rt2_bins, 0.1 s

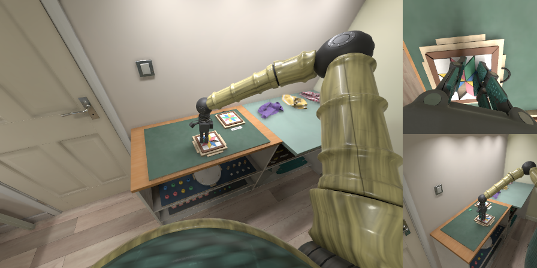R 713 -113 55, 0 0 -100, 99 -17 0, 26. Base. Camera 132 -13 641, 73 -10 -68, -14 -99 0

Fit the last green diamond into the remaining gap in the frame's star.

0 128 128 131 128 128 128 169 128 128 128
